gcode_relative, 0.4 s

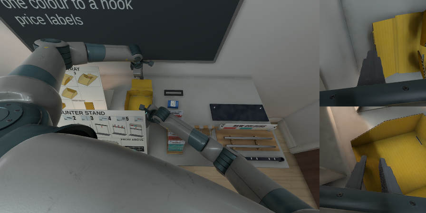R 400 306 19, 8 70 -71, 99 -12 0, 30. L 664 393 62, 22 8 -97, -91 -34 -24, 0. Base. Head 23 60. Camera 116 27 782, 46 19 -87, 38 -92 0

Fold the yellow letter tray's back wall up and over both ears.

T1 G91 G1 X0.0 Y0.0 Z0.0 A0.0 B0.0 C0.0 S30.4
T2 G91 G1 X-19.8 Y-7.9 Z-16.6 A-3.3 B8.1 C-0.2 S0.0
